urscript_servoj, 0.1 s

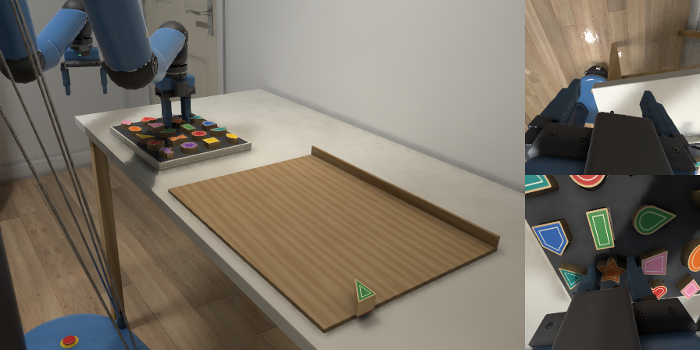R joints -42 22 75 0 -98 139, 446 111 35, 0 0 -100, -99 13 0, 43. L joints 40 2 109 0 -111 20, 355 447 68, 0 0 -100, 87 -50 0, 94. Torso joints 710. Base. Camera -286 -997 462, 63 66 -41, 73 -68 2
servoj([-0.7292, 0.3891, 1.3172, -0.0013, -1.7076, 2.4340]) # right
rq_move(138) # right
servoj([0.6999, 0.0349, 1.9017, 0.0014, -1.9361, 0.3520]) # left
rq_move(0) # left
set_torso([0.710])
set_base([0.000, 0.000, 0.0000])

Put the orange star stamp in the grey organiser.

servoj([-0.7293, 0.3892, 1.3164, -0.0016, -1.7065, 2.4341]) # right
rq_move(103) # right
